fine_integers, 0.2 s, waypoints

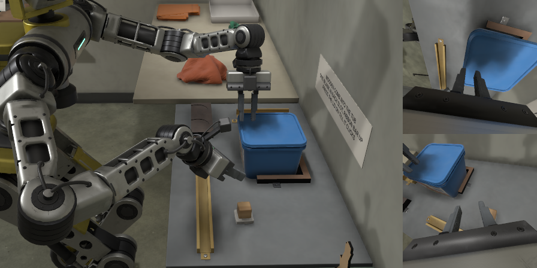R 476 -191 111, 64 39 -67, 52 -85 0, 40. L 526 -11 156, 0 -27 -96, 100 -1 0, 20. Base. Camera 382 -999 716, 2 85 -53, 100 -2 0
47628,-19119,11118,-25844,-7254,-11523,3995,52627,-1147,15550,20805,20679,-2867,2000,0,0,0

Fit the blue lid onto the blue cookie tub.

47628,-19115,11102,-25843,-7255,-11523,3995,51371,-1497,14448,20573,20816,-2949,2000,-1,5,-2
